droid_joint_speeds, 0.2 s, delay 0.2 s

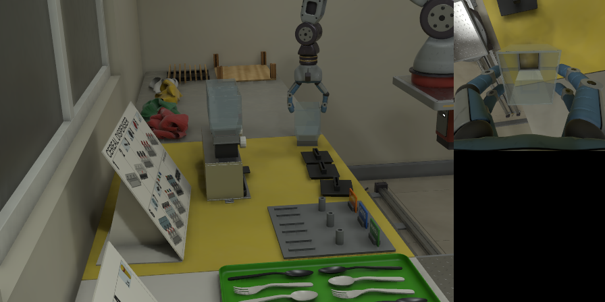R joints 27 39 130 -1 10 -16, 585 -189 129, 1 -1 -100, 98 -18 1, 88, tips 18 -52 146, 18 52 146, -18 52 147, -18 -53 147. Torso joints 517. Base. Camera 976 1718 649, -5 -94 -33, -100 7 -4

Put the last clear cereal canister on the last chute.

[0.00, -0.01, 0.00, 0.00, 0.01, 0.00, 0.47, 0.000, 0.055, 0.002, 0.000, -0.085, -0.003, 0.000, -0.076, -0.003, 0.000, 0.085, -0.003, 0.000, 0.000, 0.000, 0.00]
